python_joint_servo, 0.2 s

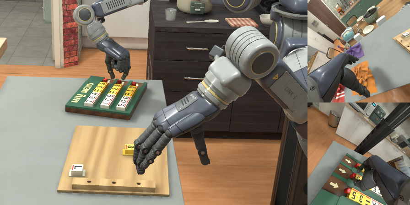R joints 41 86 -109 54 118 -105 -149, 453 -318 65, -2 0 -100, -94 33 2, 11, tips 14 28 124, 15 65 125, 6 44 66, -10 41 59, -22 40 53. L joints 82 68 -40 81 66 -96 -19, 429 549 249, 0 0 -100, -100 0 0, 96, tips 15 12 123, 21 -106 124, 4 -106 125, -13 -107 122, -28 -104 102. Torso joints 598. Base. Camera 596 1319 716, -15 -90 -41, -99 14 5
right.servo_j([0.722, 1.506, -1.909, 0.945, 2.058, -1.834, -2.601])
right.gripper.move(0.011)
right.move_thumb(0.014, 0.028, 0.124)
right.move_index(0.015, 0.065, 0.125)
right.move_middle(0.006, 0.044, 0.066)
right.move_ring(-0.010, 0.041, 0.059)
right.move_little(-0.022, 0.040, 0.053)
left.servo_j([1.426, 1.192, -0.695, 1.417, 1.160, -1.675, -0.336])
left.gripper.move(0.096)
left.move_thumb(0.015, 0.012, 0.123)
left.move_index(0.021, -0.106, 0.124)
left.move_middle(0.004, -0.106, 0.125)
left.move_ring(-0.013, -0.107, 0.122)
left.move_little(-0.028, -0.104, 0.102)
torso.move(0.598)
base.move(0.000, 0.000, 0.000)

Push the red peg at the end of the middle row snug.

right.servo_j([0.724, 1.502, -1.905, 0.946, 2.053, -1.834, -2.600])
right.gripper.move(0.006)
right.move_thumb(0.015, 0.033, 0.124)
right.move_index(0.016, 0.060, 0.125)
right.move_middle(0.006, 0.044, 0.074)
right.move_ring(-0.010, 0.040, 0.066)
right.move_little(-0.021, 0.039, 0.060)
left.servo_j([1.427, 1.190, -0.695, 1.418, 1.160, -1.675, -0.336])
